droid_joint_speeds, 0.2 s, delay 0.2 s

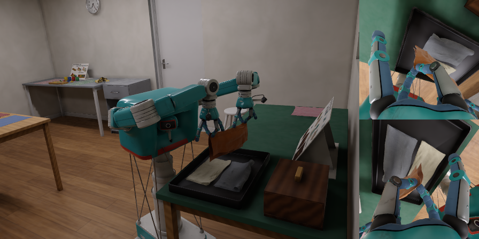R joints 105 36 -65 92 -75 101 85, 437 -52 210, 1 -1 -100, -100 10 -1, 0, tips 0 -14 120, 75 0 122, 0 -1 118, -76 0 122. L joints 100 54 -65 97 -74 101 62, 464 169 212, 0 -1 -100, 100 -8 0, 0, tips 0 -1 118, 83 0 119, 0 -8 121, -76 0 122. Torso joints 320. Base. Camera 1188 -888 635, -72 63 -29, 68 73 -8

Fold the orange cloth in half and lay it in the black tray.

[0.04, -0.03, 0.01, 0.02, 0.01, 0.01, 0.06, 1.00, 0.000, 0.000, 0.000, 0.000, 0.000, 0.000, 0.000, 0.000, 0.000, 0.000, 0.000, 0.000, -0.01, 0.08, 0.03, 0.10, 0.02, -0.01, 0.03, 1.00, 0.000, 0.000, 0.000, 0.000, 0.000, 0.000, 0.000, 0.000, 0.000, 0.000, 0.000, 0.000, 0.000, 0.011, -0.005, 0.07]
